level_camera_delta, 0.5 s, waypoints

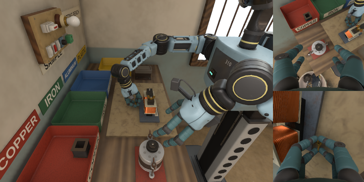R 14 531 627, 35 93 9, -90 36 -25, 0, tips 19 -8 131, 19 6 131, -19 8 131, -19 -8 131. L 102 314 277, -46 85 26, 48 -1 88, 80, tips 19 48 131, 19 -48 131, -19 -48 131, -19 48 131. Base. Camera 564, 2 58 81, 100 -4 0

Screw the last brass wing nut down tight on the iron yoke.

R493481498t500507497i500488494m500490495r500511495 L500500500500500500499t500501500i500500500m500499500r500500500 B500500500
